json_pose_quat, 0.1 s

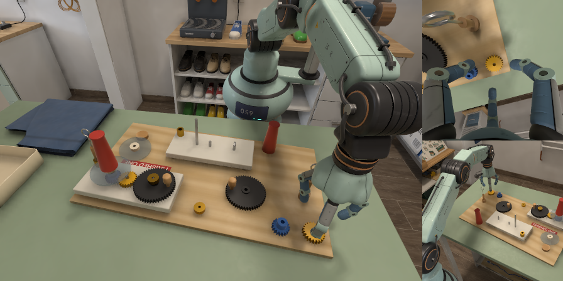R 606 224 903, 0 0 -100, 69 72 0, 72, tips 0 -44 146, 38 22 147, -38 22 147. Base. Camera 924 84 1318, -73 -22 -65, -30 95 1
{"arm": {"position": [0.606, 0.224, 0.903], "rotation": [0.001, 0.374, 0.927, 0.000], "gripper": 0.072, "thumb": [0.000, -0.044, 0.146], "index": [0.038, 0.022, 0.147], "middle": [-0.038, 0.022, 0.147]}, "base": [0.000, 0.000, 0.000]}

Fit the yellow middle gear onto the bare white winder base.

{"arm": {"position": [0.609, 0.227, 0.878], "rotation": [0.001, 0.379, 0.925, -0.001]}}
